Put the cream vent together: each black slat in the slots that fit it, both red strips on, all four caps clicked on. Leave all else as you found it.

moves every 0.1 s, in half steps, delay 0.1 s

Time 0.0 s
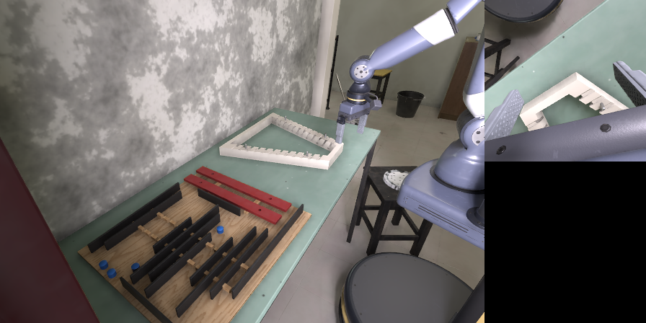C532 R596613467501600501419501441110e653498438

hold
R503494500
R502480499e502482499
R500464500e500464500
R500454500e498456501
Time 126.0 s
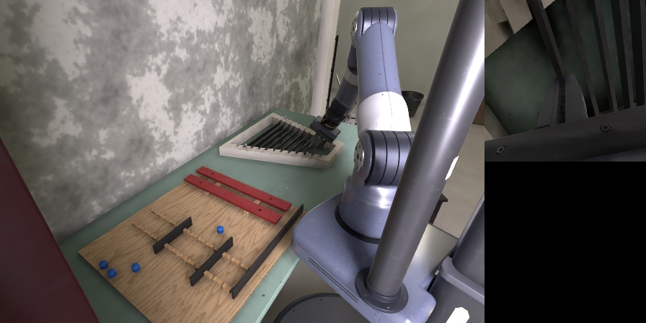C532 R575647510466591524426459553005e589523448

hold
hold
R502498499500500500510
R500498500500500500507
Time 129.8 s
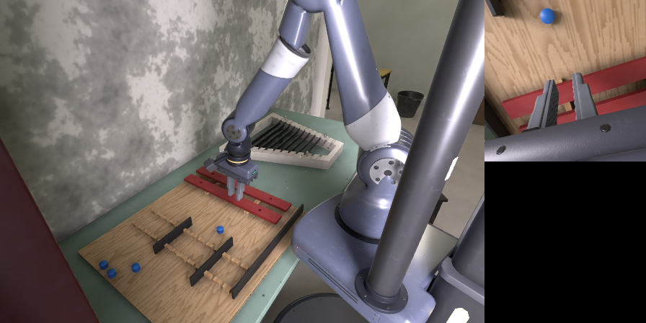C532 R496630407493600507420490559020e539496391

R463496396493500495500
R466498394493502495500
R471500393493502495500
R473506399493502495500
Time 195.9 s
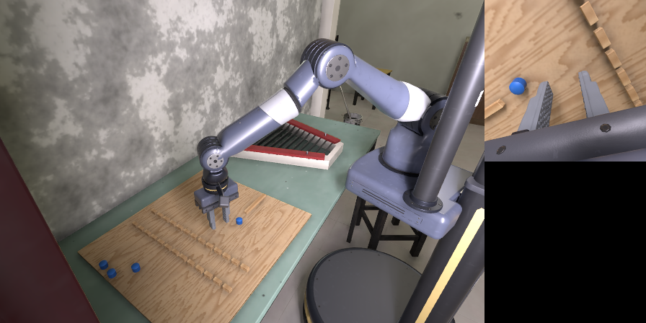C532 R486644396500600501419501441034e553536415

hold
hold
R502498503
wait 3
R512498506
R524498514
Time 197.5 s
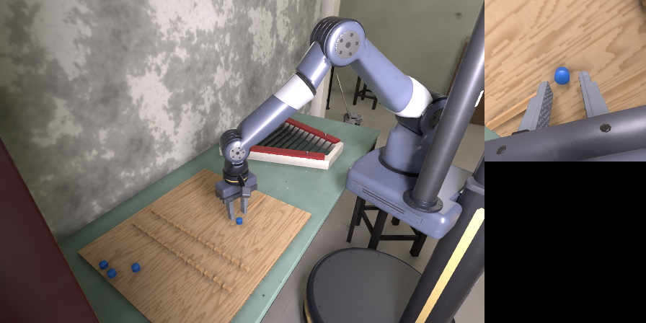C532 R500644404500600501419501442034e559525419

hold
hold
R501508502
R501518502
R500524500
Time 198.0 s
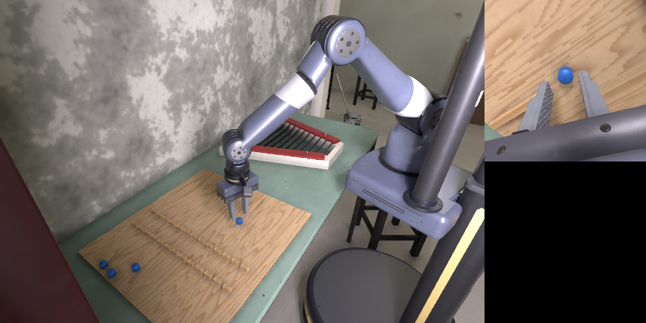C532 R500644405500600501419501442034e559525419

R500524500
R503520500
R501514502
R500506500
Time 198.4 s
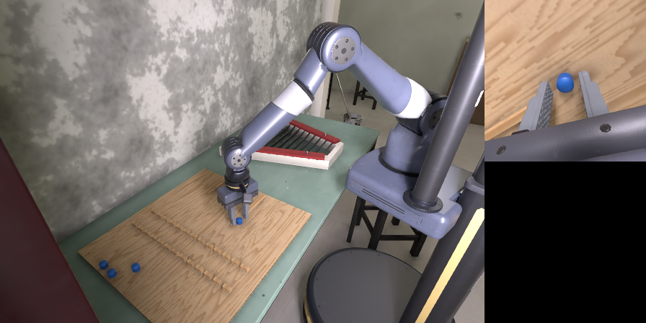C532 R500650405501600501419501442034e557529419

R500502500
hold
R503500500500500500466
hold
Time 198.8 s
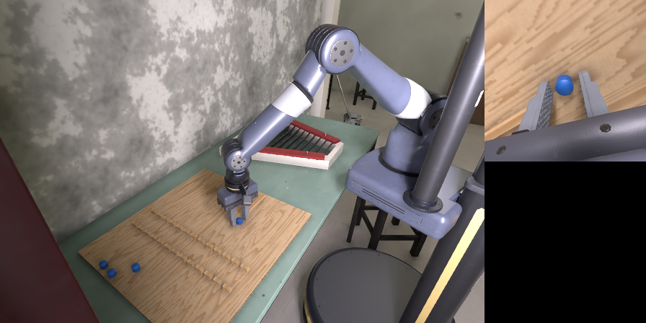C532 R500651405500600501419501442034e556530418

hold
hold
hold
hold
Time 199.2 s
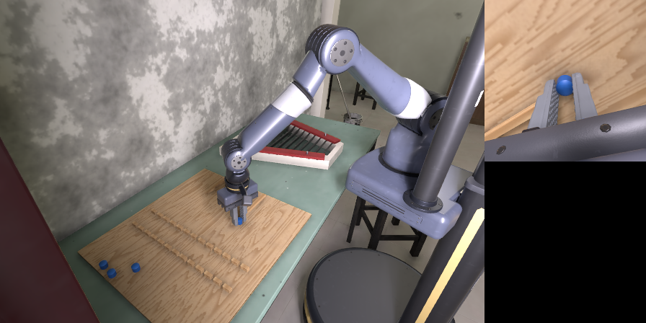C532 R500651405501600501419501442019e556530418

R501498502
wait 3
R503482500
R503462500
R504444505
R507436515
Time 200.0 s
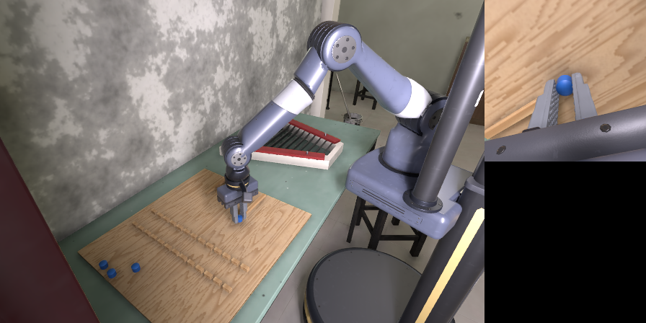C532 R500647405500600501419501442019e558527419

R513440538
R521452562
R528468583
R532482595
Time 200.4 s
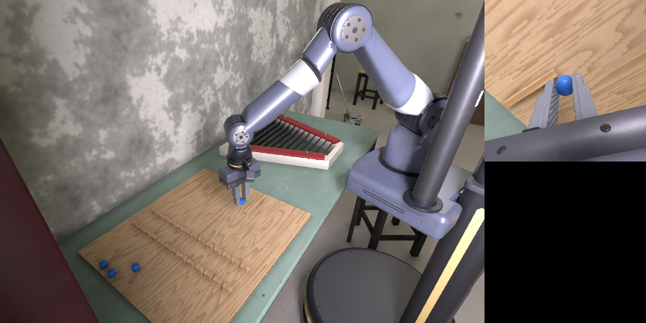C532 R502635412500600501418501442019e563518424

R534492601
R534494603
R536496607
R535496605
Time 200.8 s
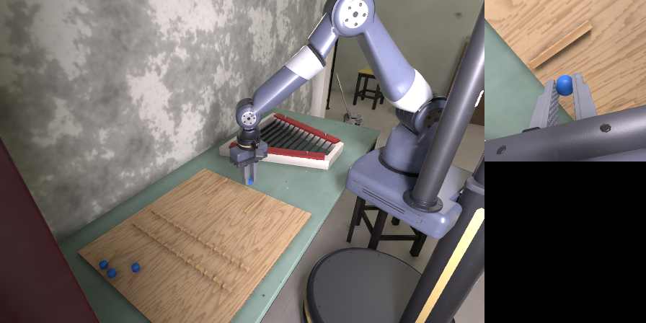C532 R509633434501600500419501442019e568512435

R535498605
R536496607
R535496605
R534496603
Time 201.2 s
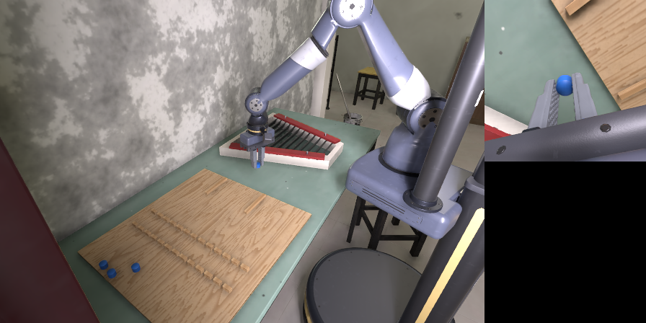C532 R517632457501600500419501442019e572509447

R535496605
R537496604
R535496605
R535496605
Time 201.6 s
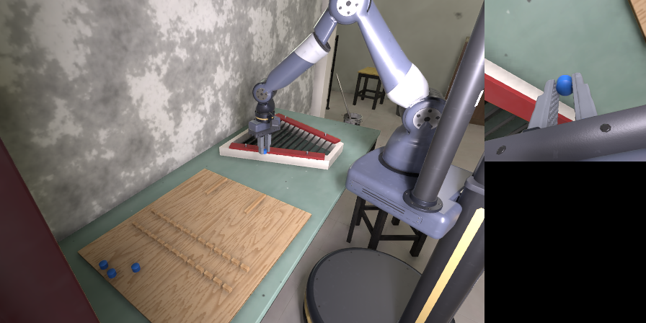C532 R524631479501600500419501442019e576508459

R535496605
R537496604
R538496605
R537496604
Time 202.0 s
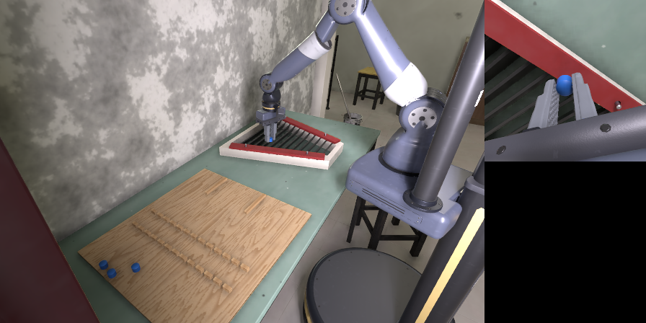C532 R531631502501600500419501442019e580510471

R535496605
R534496603
R535496605
R535496602
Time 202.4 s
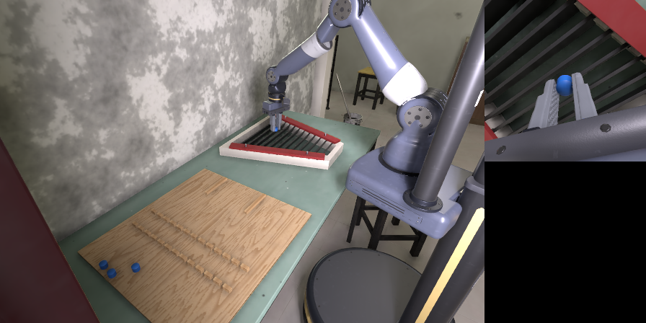C532 R538630525501600500419501442019e584514482

R535494602
R535494602
R537496604
R535498602
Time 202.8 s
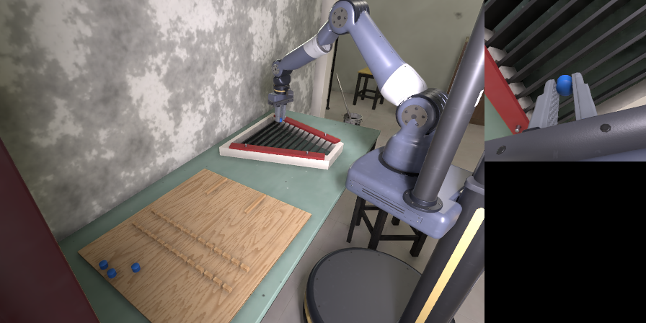C532 R547630550501600500418501442019e589523496

R533500596
R531504590
R529512582
R524522568
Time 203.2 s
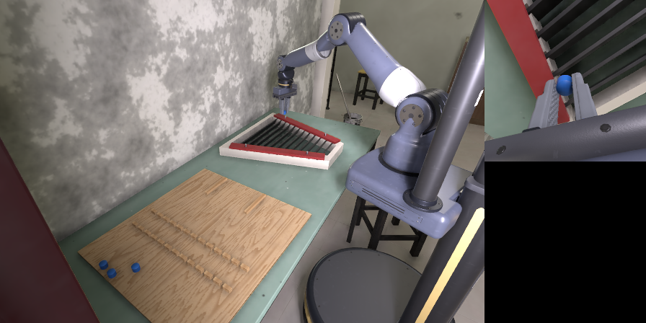C532 R553630568501600500418501442019e591531505

R515528542
R507526515
R501516502
hold
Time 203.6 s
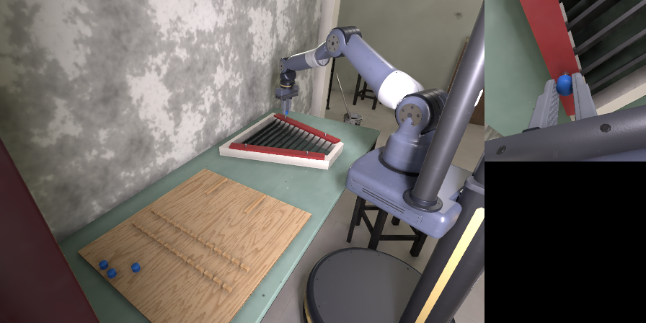C532 R556636578501600500418501442019e593541511

hold
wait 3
R500498497
hold
hold
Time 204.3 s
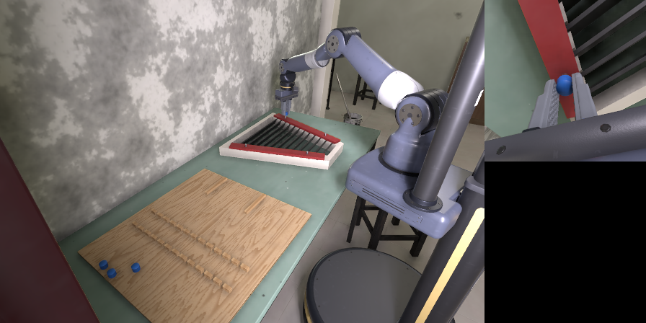C532 R556637578501600500418501442019e592542511

hold
R502502499
R503506498
R503508498
R502506499
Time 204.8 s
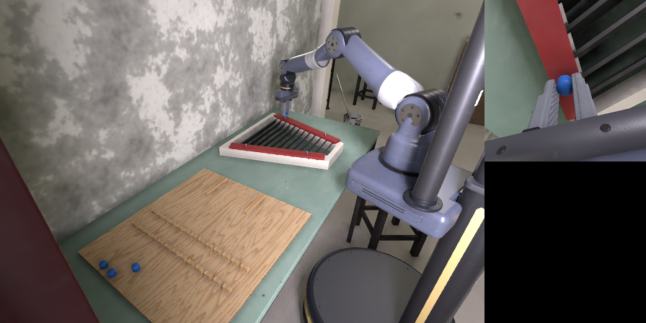C532 R556638578501600500418501442019e592542511

R502508499
R502510499
R502512499
R502512499498500501500
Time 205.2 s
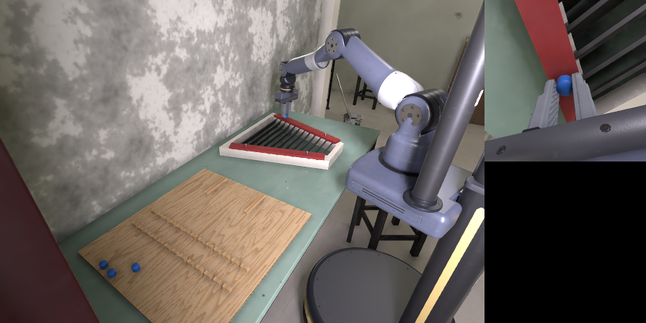C532 R556640578501600500418501442019e592543511

R502512499
R502518499
R502524499
R503528498
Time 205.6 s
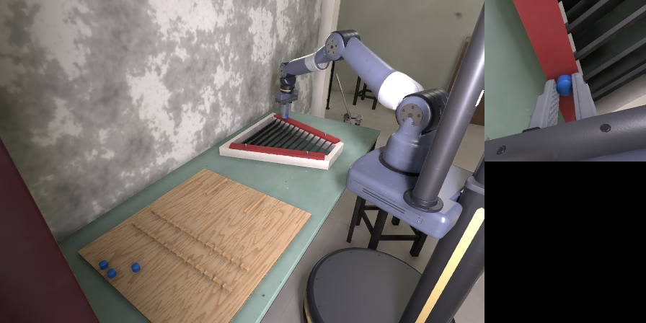C532 R556641578501600500418501442019e592544512

R502528496
R502526496
R502514496
R502502496
R502498496
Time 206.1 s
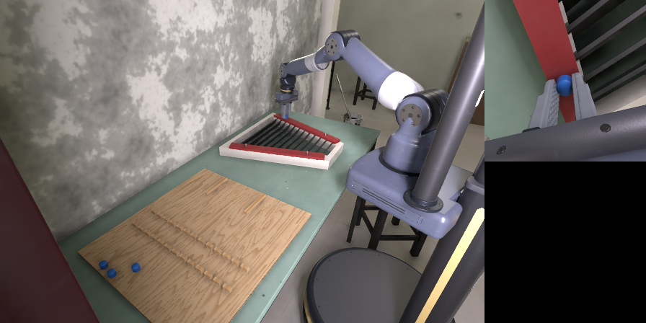C532 R556641578501600500418501442019e592544512

hold
hold
R500498497500500500510
R500498497500500500507
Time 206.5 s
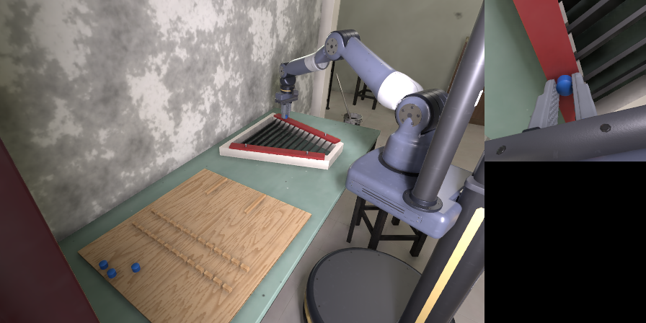C532 R556641578501600500418501442023e592544512

R502498499
hold
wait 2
R502486499
R502472499
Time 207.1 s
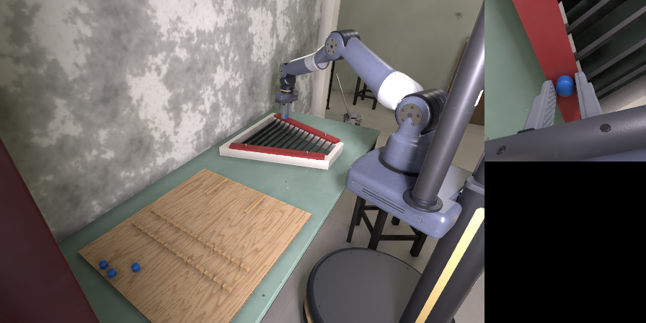C532 R556641578501600500418501442026e592543511

R502456499
R503448498
R502442499
R500446497
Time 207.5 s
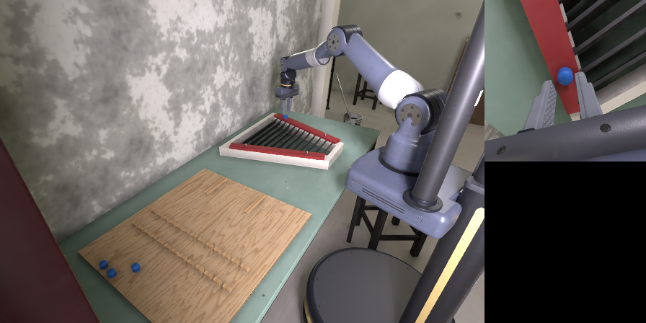C532 R556633578501600500418501442026e593539510

R500456497
R502470499
R502486499
R502496499
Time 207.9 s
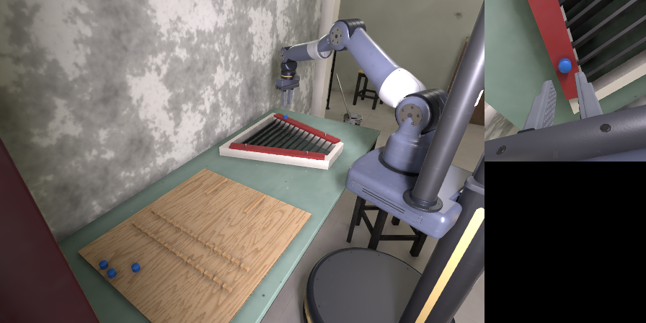C532 R556623578501600500418501442026e594535508

hold
hold
B500503500
B501511500
B502523500
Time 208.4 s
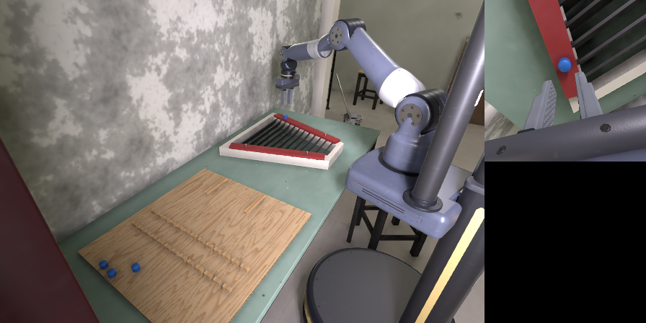C532 R555623578501600500418501442026e594535508

B502534500
B502544500
B503553500
B504559500
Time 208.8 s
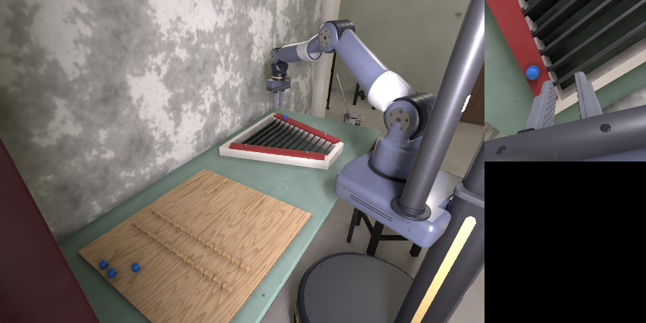C532 R542623569501600500418501442026e582535501

B505564499
B505565499
B504565500
B504563500
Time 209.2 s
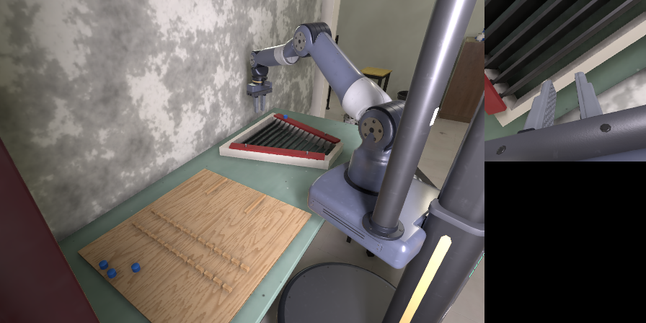C532 R519623554501600500418501442026e560535486

B504557500
B503552500
B502543500
B502533500
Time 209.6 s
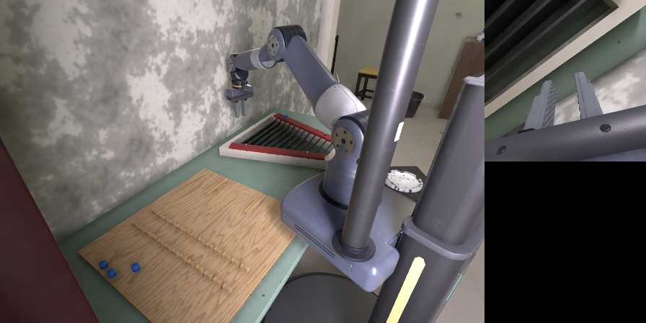C532 R498623541501600500418501442026e538535472

B502521500
B501510500
hold
hold
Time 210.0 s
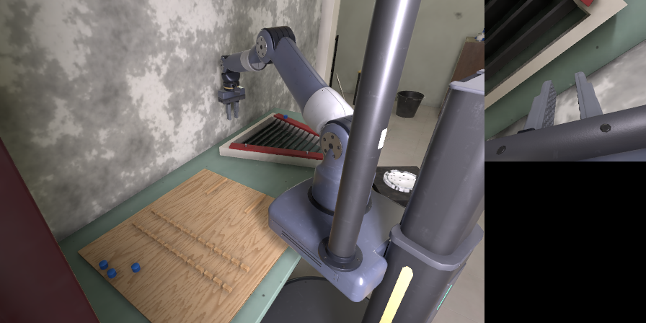C532 R491623537501600500418501442026e530535467

hold
hold
R495500484500500500508
R487500464
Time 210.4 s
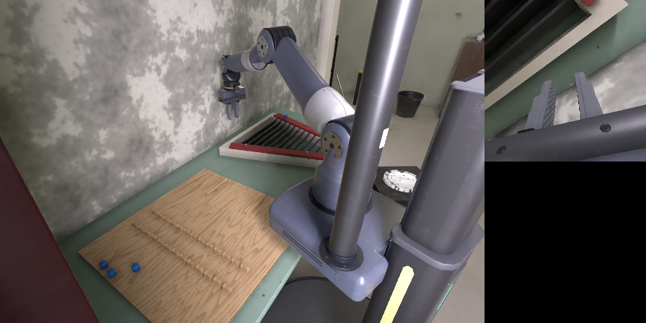C532 R492623537501600500418501443026e530535467

R474500442500498500500
R465502423
R459506407500498500500
R456506400500498500500
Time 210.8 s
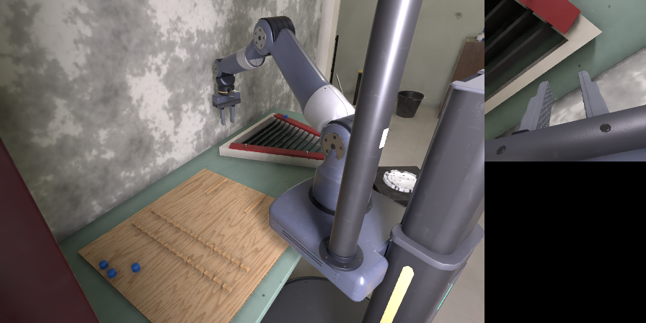C532 R484624521501600500419501441034e526525458

R453504397500498500500
R455504398500498500500
R456506400498496501500
R456506400
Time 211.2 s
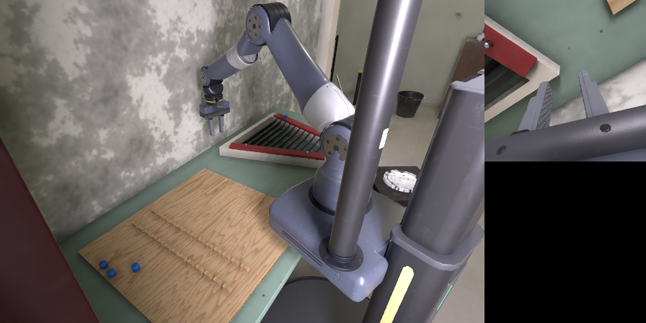C532 R475625501501600501420501440034e522519450

R455504398500498500500
R455504398500498500500
R455504398
R456504400498496501500
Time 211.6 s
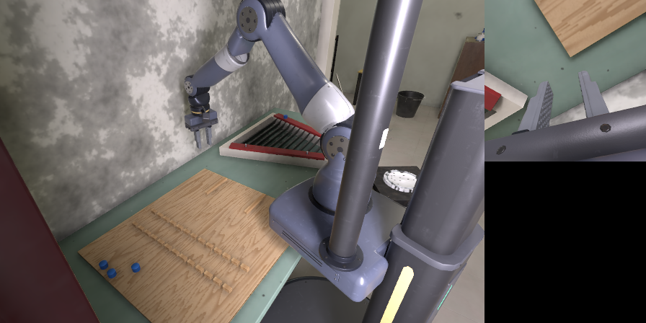C532 R465627479501600501421501438034e517515439

R456504400
R456506397
R456506400500498500500
R455504398500496500500
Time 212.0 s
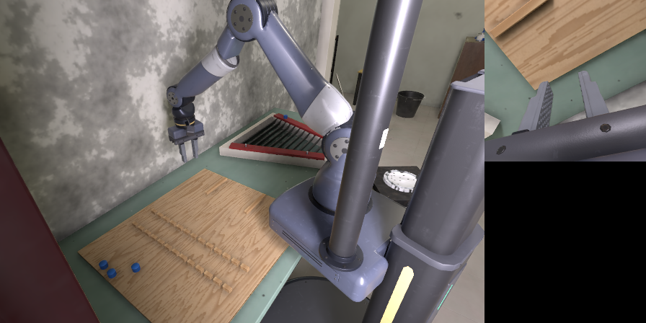C532 R455628457501600501422501437034e511513428

R455504398
R456504400498498501500
R456506400498496501500
R456506400
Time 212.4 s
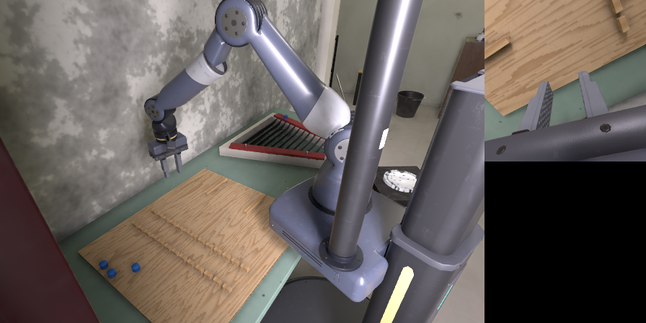C532 R445630435501600501424501435034e506514417

R456504400498498501500
R456504400498498501500
R456504400500496500500
R456504400
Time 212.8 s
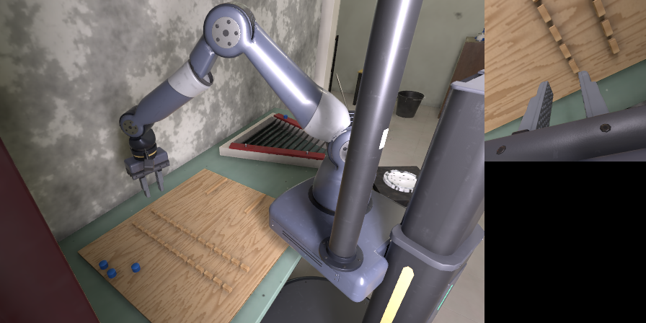C532 R435631414501600501425501434034e500517406

R456504400498498501500
R456504400498498501500
R457506401498496501500
R458508403
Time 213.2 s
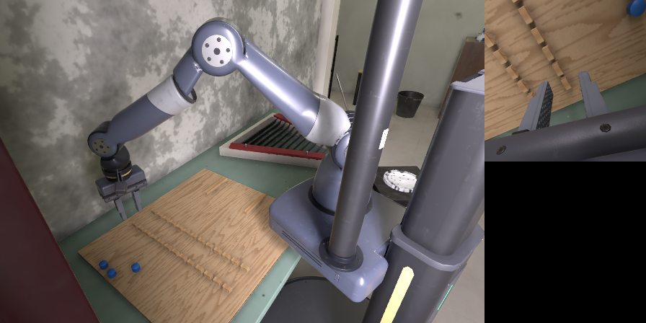C532 R425632392501600501426501432034e494523395

R459512407500498500500
R461516416500498500500
R467528427
R475538443500498503500
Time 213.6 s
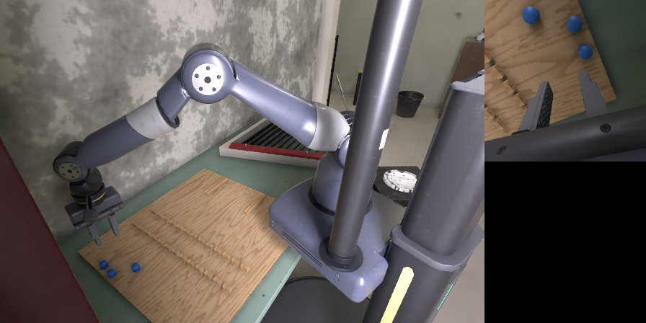C532 R416636372501600501428501431034e489533385

R487540467
R496532488
R500518500
hold
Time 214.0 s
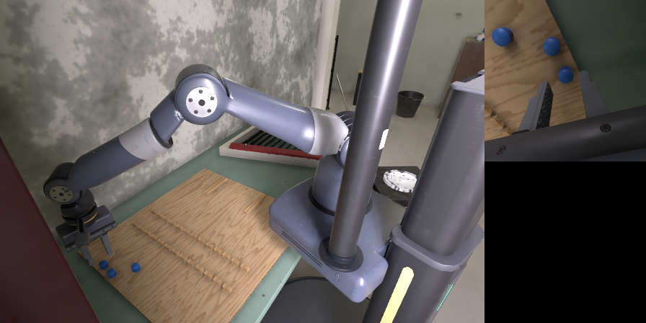C532 R413644366500600501428501431034e485541380

hold
R503498500
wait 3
R502498503
hold
hold
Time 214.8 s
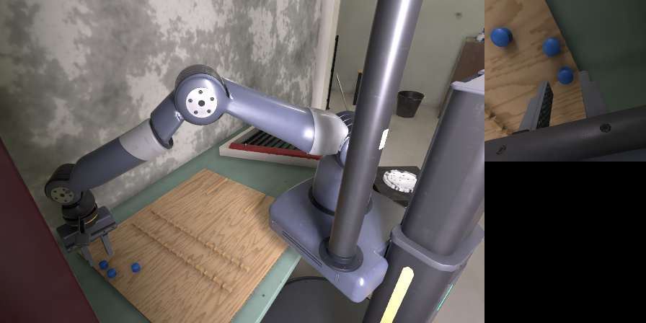C532 R413644367500600501428501431034e485541380

hold
R502506499
R502516499499498498500
R502522499
